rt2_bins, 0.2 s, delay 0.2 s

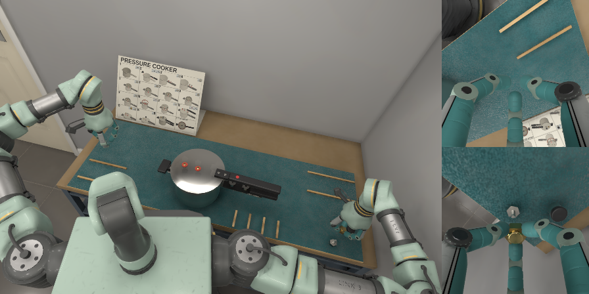R 213 -605 120, 0 -1 -100, -4 -100 1, 17, tips 0 -17 145, 15 9 145, -14 8 145. L 498 221 227, 0 0 -100, 30 95 0, 13, tips 0 15 147, 12 -7 146, -13 -8 147. Base. Camera -151 -113 976, 64 -8 -76, -3 -100 7

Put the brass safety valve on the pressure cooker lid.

0 143 161 147 129 128 162 251 128 128 128 128 128 128 128 128 128 128 128 128 128 128 128 231 128 128 128 128 128 128 128 128 128 128 128 128
